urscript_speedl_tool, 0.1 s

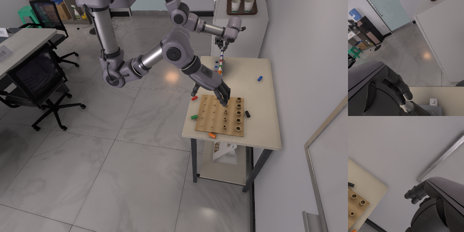R 81 492 493, 0 100 0, 97 0 -23, 96, tips 15 -12 123, 26 105 124, 5 106 125, -16 106 122, -40 102 103. L 265 718 1167, 1 100 -1, 40 -1 -91, 20, tips 15 -30 124, 22 -64 126, 5 -64 125, -11 -40 66, -27 -38 60. Base. Camera 849, -8 77 63, 100 10 0

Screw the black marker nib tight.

speedl(in_tool([0.000, 0.000, 0.000, 0.00, 0.00, 0.00]), a=5) # right
rq_move(0) # right
set_thumb([0.000, 0.000, 0.000]) # right
set_index([0.000, 0.000, 0.000]) # right
set_middle([0.000, 0.000, 0.000]) # right
set_ring([0.000, 0.000, 0.000]) # right
set_little([0.000, 0.000, 0.000]) # right
speedl(in_tool([0.005, -0.003, -0.004, -0.02, 0.03, -2.09]), a=5) # left
rq_move(203) # left
set_thumb([0.000, 0.000, 0.000]) # left
set_index([0.000, 0.000, 0.000]) # left
set_middle([0.000, 0.000, 0.000]) # left
set_ring([0.000, 0.000, 0.000]) # left
set_little([0.000, 0.000, 0.000]) # left
set_base([0.000, 0.000, 0.00])
